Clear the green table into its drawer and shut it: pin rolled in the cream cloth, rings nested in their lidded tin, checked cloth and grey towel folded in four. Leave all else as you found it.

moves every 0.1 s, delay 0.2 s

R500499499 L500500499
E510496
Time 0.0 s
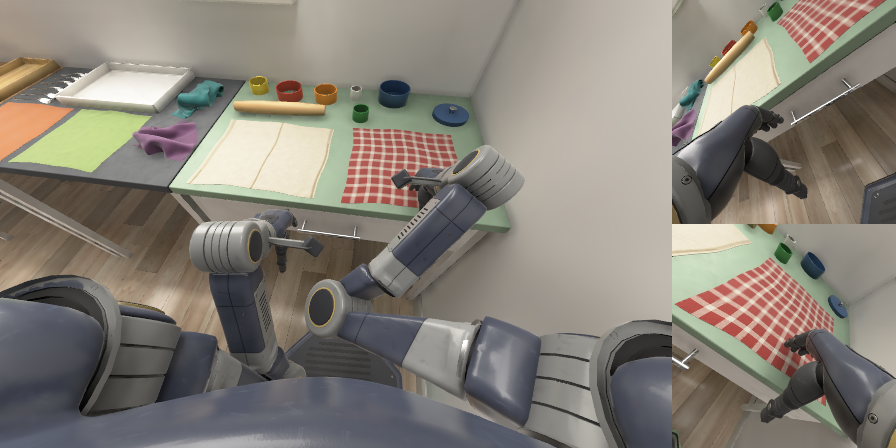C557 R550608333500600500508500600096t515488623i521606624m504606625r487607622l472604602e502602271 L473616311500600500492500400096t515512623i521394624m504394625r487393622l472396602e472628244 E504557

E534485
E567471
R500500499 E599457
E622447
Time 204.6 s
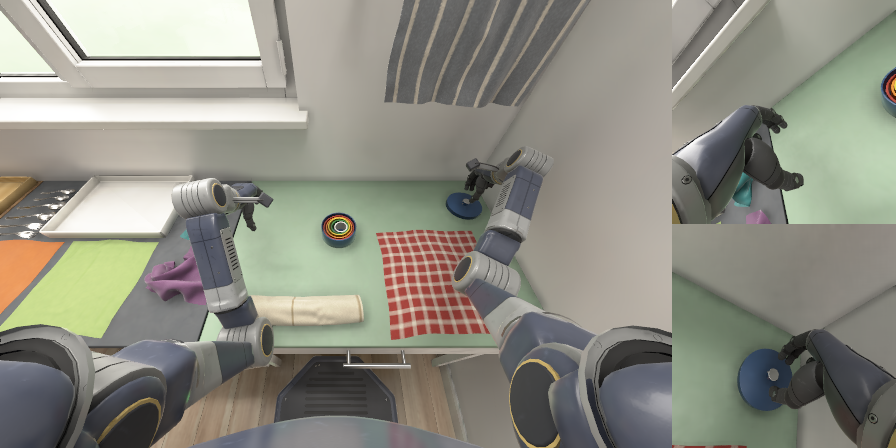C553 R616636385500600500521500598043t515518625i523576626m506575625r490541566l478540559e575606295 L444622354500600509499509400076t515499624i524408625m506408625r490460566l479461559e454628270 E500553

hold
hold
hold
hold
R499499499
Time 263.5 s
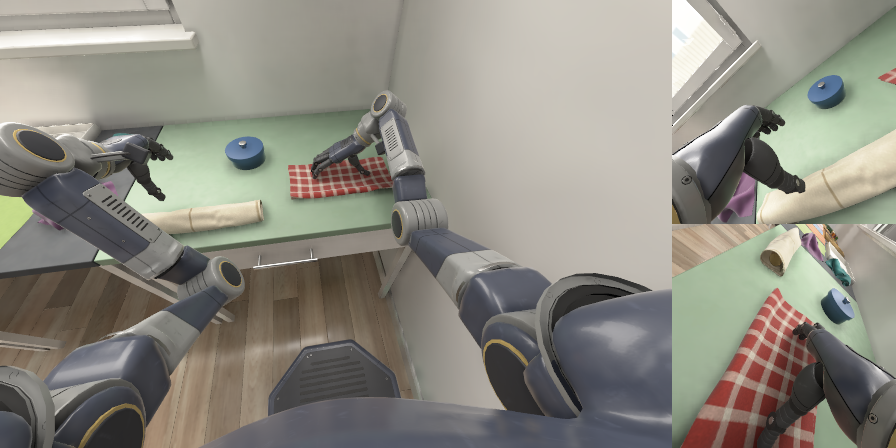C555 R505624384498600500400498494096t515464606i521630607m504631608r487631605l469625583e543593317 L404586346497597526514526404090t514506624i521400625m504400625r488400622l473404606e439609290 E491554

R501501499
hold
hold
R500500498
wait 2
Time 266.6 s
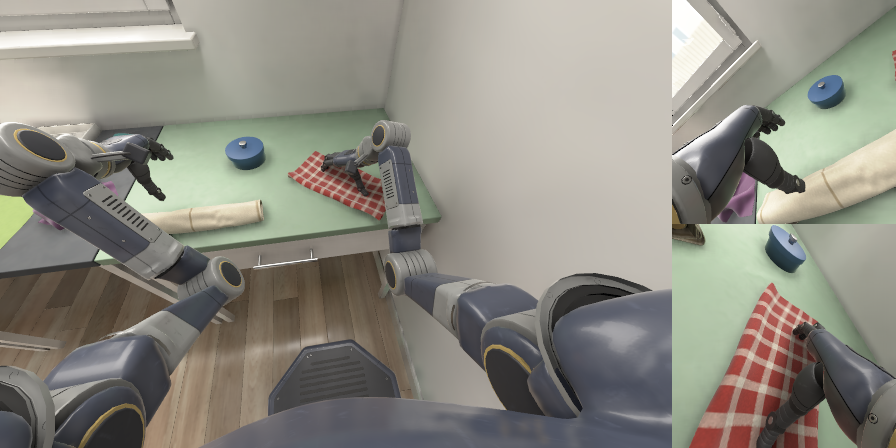C555 R507625378499600501426499567096t516463606i521630607m504631608r487631605l469625583e541615299 L403586347497597526514526404090t514506624i521400625m504400625r488400622l473404606e439609290 E491554

R502503496500507500500t500501501
R503502495500510500500
R503502495500511500500m500497501
R502503495500512501500
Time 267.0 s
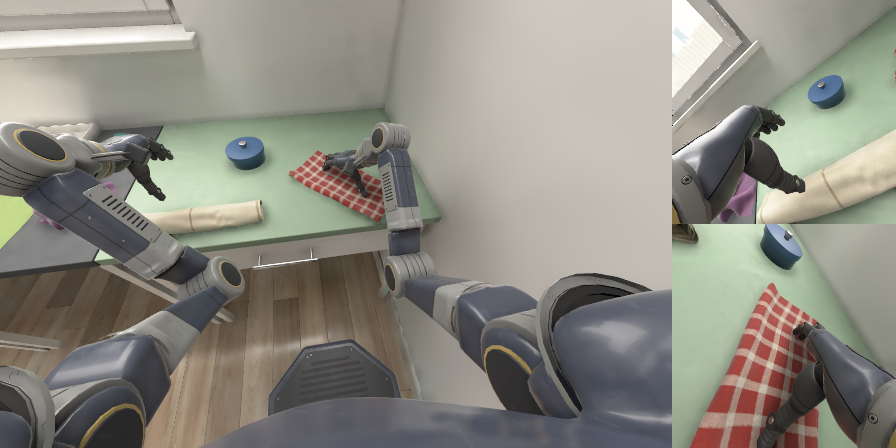C555 R508625378500600501432499573096t515463606i521630607m504631608r487631605l469625583e541616297 L403586347497597526514526404090t514506624i521400625m504400625r488400622l473404606e439609290 E491554

R502503494500512501500
R503503494500511500500
R503503494500511500500t502502502m499499501
R502503494500512500500
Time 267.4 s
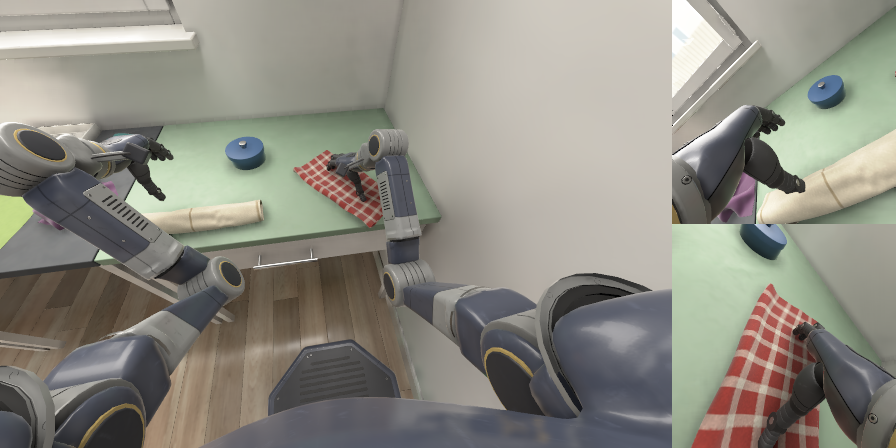C555 R509625376499600501445499583096t514463606i521630607m504629608r487631605l469625583e540619294 L403586347497597526514526404090t514506624i521400625m504400625r488400622l473404606e439609290 E491554

R502502495500512500500t503502502m499500501
R502503495500512500500
R503503494500511500500
R503502494500511500500m500499501
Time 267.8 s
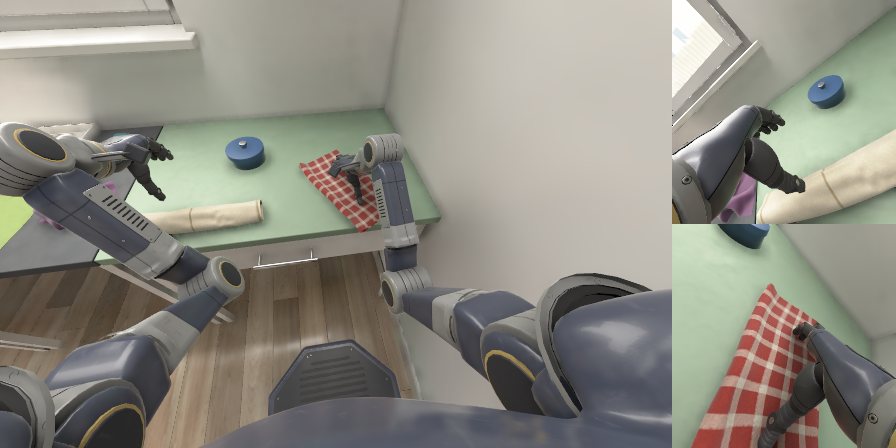C555 R510625374499600501460499592096t515464606i521630607m504630608r487631605l469625583e539620291 L403586347497597526514526404090t514506624i521400625m504400625r488400622l473404606e439609290 E491554

R503502494500512500500
R503503493500512500500
R503503491500511500500m500499500
R503503491500511500500
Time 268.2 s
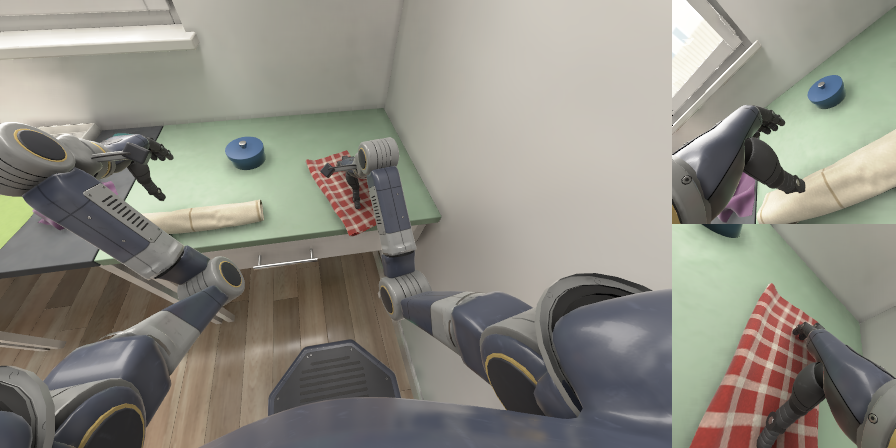C555 R511625372499600501477499597096t515464606i521630607m504631608r487631605l469625583e538622288 L403586347497597526514526404090t514506624i521400625m504400625r488400622l473404606e439609290 E491554

R503503491500512500500
R504502491500512500500
R504503491500511500500
R503503493500509500500t501502501
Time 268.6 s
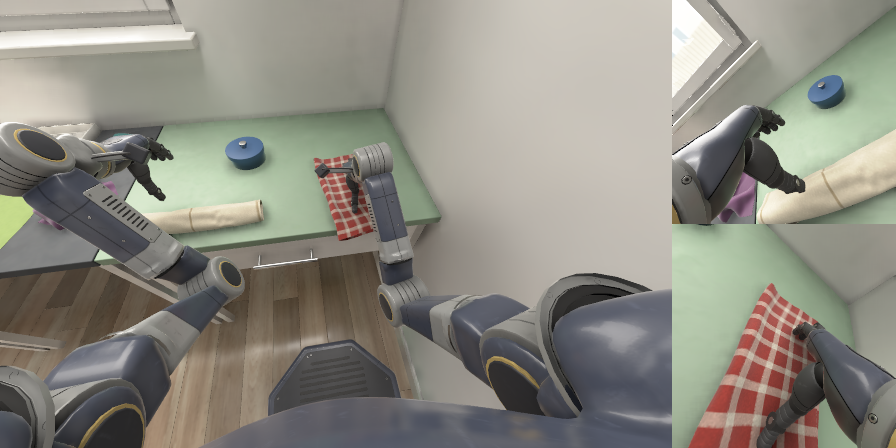C555 R512625368499600501494499600096t516464606i521630607m504631608r487631605l469625583e537623286 L403586347497597526514526404090t514506624i521400625m504400625r488400622l473404606e439609290 E491554

Rm500498501
hold
R500502498
hold
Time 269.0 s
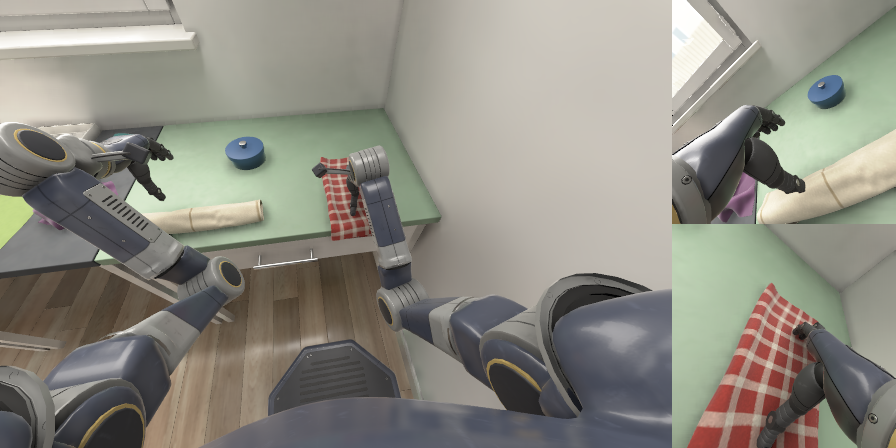C555 R513625367499600501502499600096t516464606i521630607m504630608r487631605l469625583e537623285 L403586347497597526514526404090t514506624i521400625m504400625r488400622l473404606e439609290 E491554

Rt500501501
hold
R500498499
R500493498501499499500
R500489496503498499500t500500501
R500486496t500499500m500501500
R501485496502498499500t499499499
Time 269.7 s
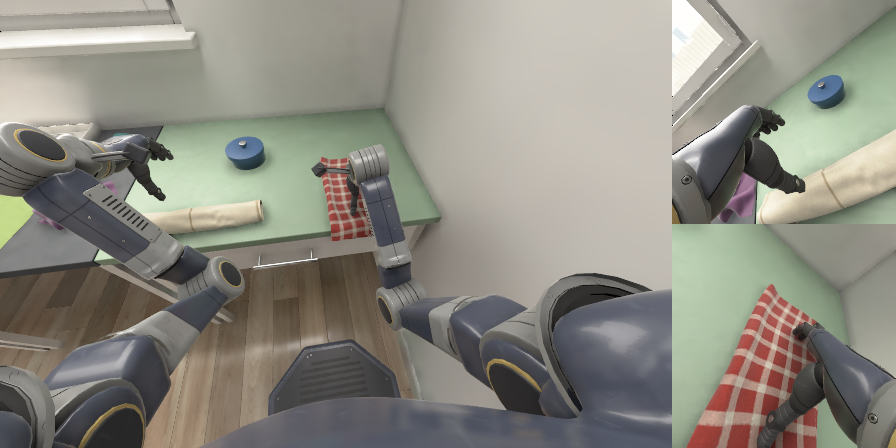C555 R513623366500600502501498600096t516465607i521630607m504629609r487631605l469625583e537623285 L403586347497597526514526404090t514506624i521400625m504400625r488400622l473404606e439609290 E491554

R500483497502498499500
R501486497502499500500m500501499
R500492498
hold
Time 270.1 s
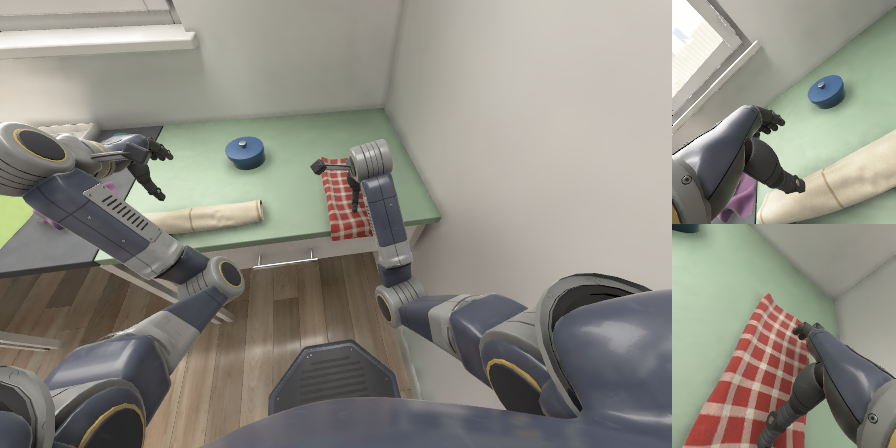C555 R513617365501600505498495600096t515464606i521630607m504630609r487631605l469625583e536622287 L403586347497597526514526404090t514506624i521400625m504400625r488400622l473404606e439609290 E491554

R500499499
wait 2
R501500499t500503503i500496504m500498502
Rt502509509i500490510m500491508r500495505l501498503
Rt502516514i500483514m500483514r500491508l501492509
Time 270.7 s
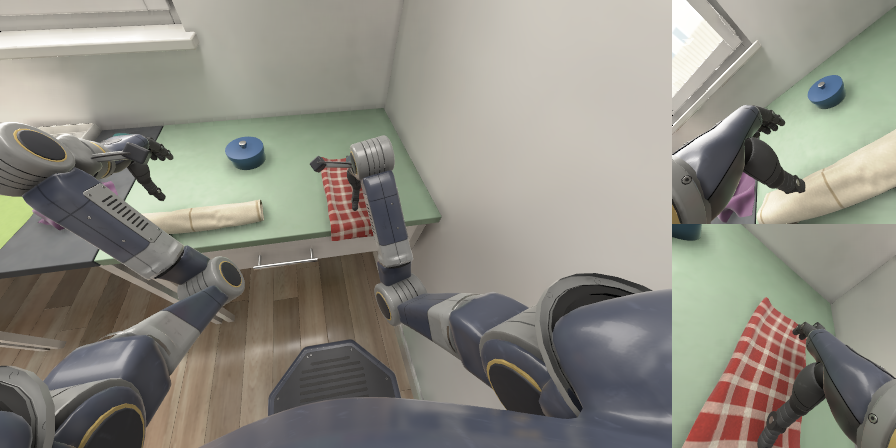C555 R513616365501600506498494600096t515464606i521630607m504631608r487631605l469625583e536622287 L403586347497597526514526404090t514506624i521400625m504400625r488400622l473404606e439609290 E491554

Rt499520513i500482512m500482513r500482514l501488512
Rt500515508i500484508m500488508l501486513
Rt499509504i500491504m500491505r500491506
Rr500492504
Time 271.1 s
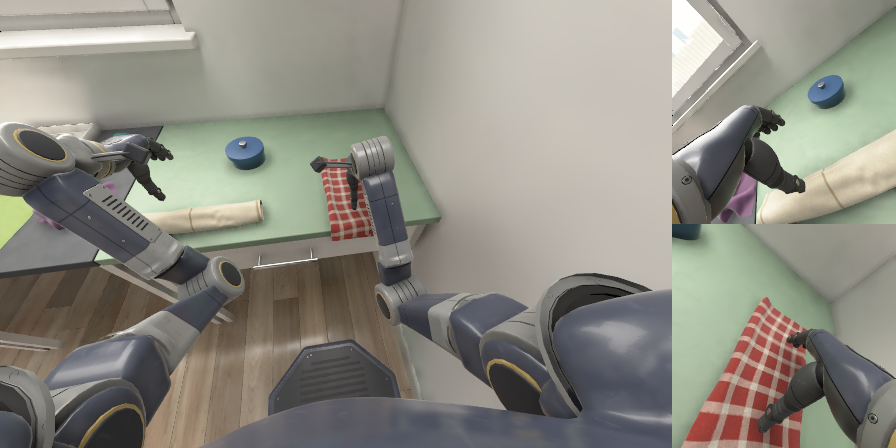C555 R513616365501600506498494600096t515482621i521612622m504613622r487618616l470616594e536622287 L403586347497597526514526404090t514506624i521400625m504400625r488400622l473404606e439609290 E491554

Rl502494504
R501498496501499500500t500502501i500498501m500496500r500493502l501494504
R502496487505498500500l501495503
R503494479508497501500t500504501i500496501m500496500r500495500l500496502
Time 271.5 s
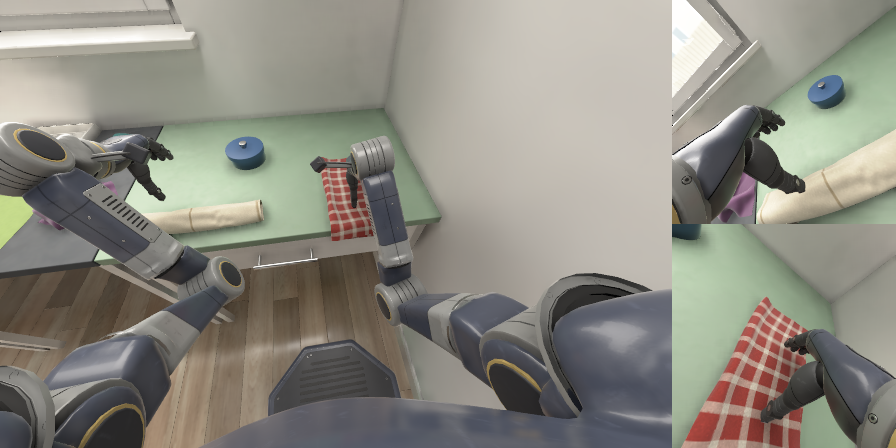C555 R513616365501600506498494600096t515488623i521606624m504607626r487608621l471606601e536622287 L403586347497597526514526404090t514506624i521400625m504400625r488400622l473404606e439609290 E491554

R503493475510497502500t500507502i500499500m500501500
R503494475510497501500t500502500m500499500r500499500l501500500
R504494476509497501500t500503501i500498501r500497500l500498501
R504494477509497501500t500507501i500494501m500497500r500495500l500496502
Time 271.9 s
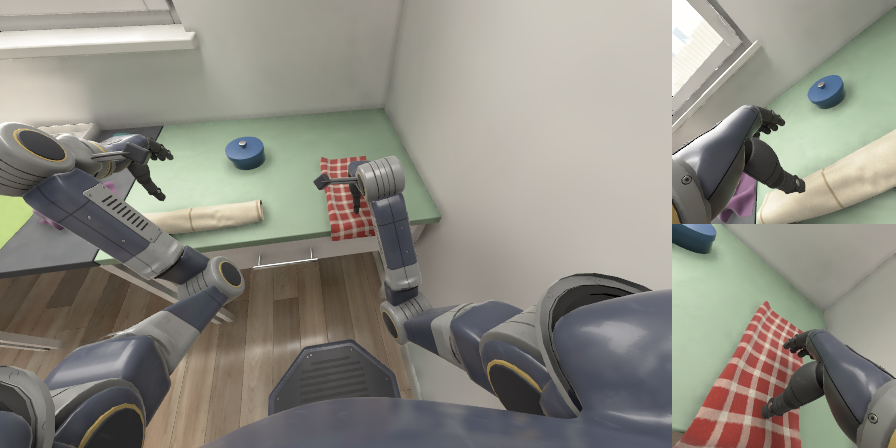C555 R514613355499598520493480598094t515494625i521603625m504604625r487602622l472602604e540628276 L403586347497597526514526404090t514506624i521400625m504400625r488400622l473404606e439609290 E491554

R504494476510497501500t500503500m500495500l500499500
R504495476510497501500m500495500r500495500l500497502
R503497476509497501500t500500499i500498499m500495500r500497500
R503500478509497501500t500502499i500497499m500495500r500496500l500495503
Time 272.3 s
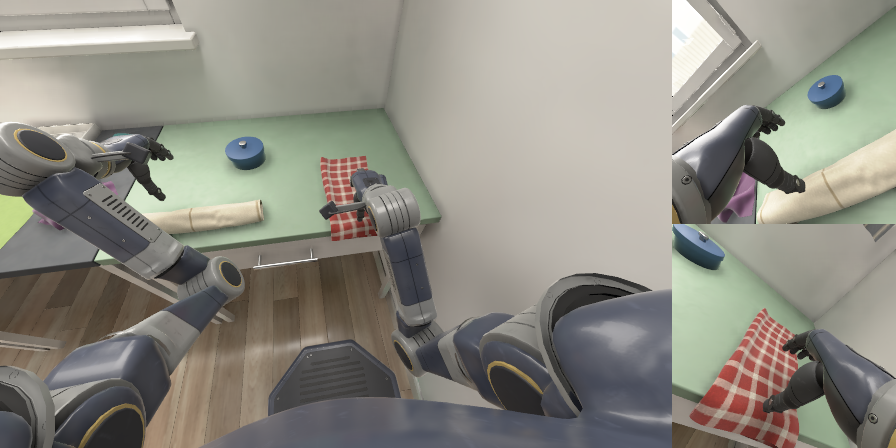C555 R515611347496594533490467594085t515498625i521597626m504600625r487597622l472599605e544631266 L403586347497597526514526404090t514506624i521400625m504400625r488400622l473404606e439609290 E491554

R503503479509498501500t500503500i500497500m500495500l500498501
R504506480509499501500t500503500m500498500r500496500l501496502
R504510481509500502500t500501500i500499500m500499500r500499500l500499500
R503513481509500502500t500504500i500496500m500495500r500496500l500496502
